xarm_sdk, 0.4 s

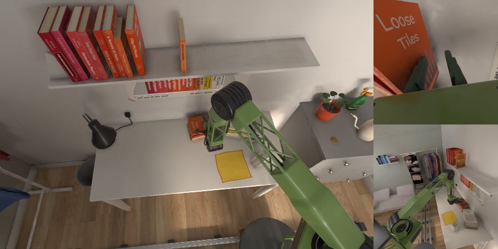R 888 -364 886, 69 -64 -33, 25 -22 94, 41. Base. Camera 549 298 2093, 29 -40 -87, -82 -57 -2
arm.set_servo_cartesian([887.8, -364.1, 886.3, 109.3, 0.2, 47.5])
arm.set_gripper_position(332)
base.move(0.0, 0.0, 0.0)

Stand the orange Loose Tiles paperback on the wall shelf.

arm.set_servo_cartesian([855.8, -334.2, 881.1, 110.1, 0.1, 47.5])
arm.set_gripper_position(346)
base.move(0.1, 0.0, 0.0)
